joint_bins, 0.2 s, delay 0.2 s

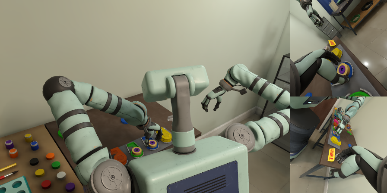R joints 141 123 -105 115 163 -95 -26, 422 -364 122, 0 0 -100, 26 97 0, 30, tips 12 18 105, 18 61 105, 3 60 106. L joints 143 49 -106 129 89 -33 53, 402 -54 36, 0 0 -100, -26 96 0, 49, tips 13 -8 105, 18 -70 106, 3 -70 106. Torso joints 76. Base. Camera -262 341 689, 78 -40 -49, -43 -90 6

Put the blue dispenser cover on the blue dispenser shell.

128 128 128 128 128 128 128 96 128 128 128 128 128 128 128 128 128 122 135 133 110 166 120 85 190 128 129 128 128 126 128 128 126 128 128 128 128 128
